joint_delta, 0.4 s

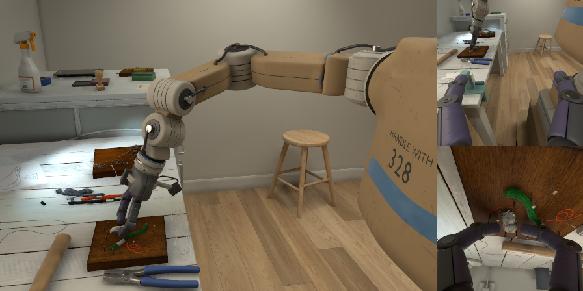R joints 96 48 -103 91 -58 -16 34, 535 -349 774, 44 1 -90, -11 99 -4, 25, tips 0 -21 130, 0 21 131. L joints 14 54 -16 125 -53 28 138, 285 118 891, 0 -98 -18, -100 0 1, 126, tips 0 75 146, 0 -74 147. Torso joints 379. Camera 454 402 1210, -16 -93 -32, -98 17 0

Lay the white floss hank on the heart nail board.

R513503506507483506506500t500500500i500500500
